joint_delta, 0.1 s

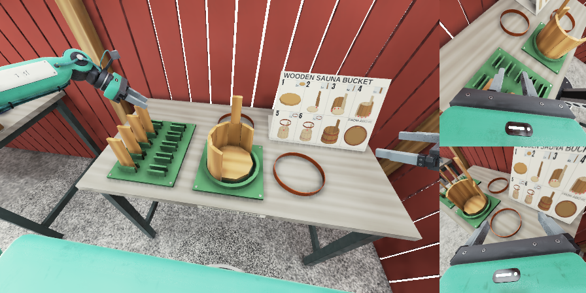R joints 122 101 -115 126 -74 43 -19, 495 -387 1065, 64 55 -54, 64 -77 -1, 110. L joints 107 68 -111 89 -46 59 -56, 641 380 1019, 26 -64 -72, -90 -44 6, 38. Torso joints 599. Base. Camera 130 12 1389, 66 10 -74, 15 -99 0

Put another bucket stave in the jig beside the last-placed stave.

L477459502373570615338500 B500500500
